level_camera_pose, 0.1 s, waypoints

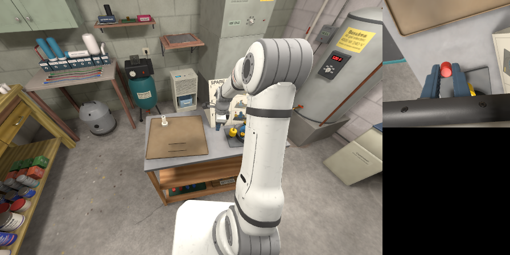R 153 592 543, -1 100 0, 10 0 100, 17. Base. Camera 730, 0 74 67, 100 0 0
R538648386499600500510500600017 B500500500

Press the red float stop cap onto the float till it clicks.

R552644389500600500488500599008 B501500500
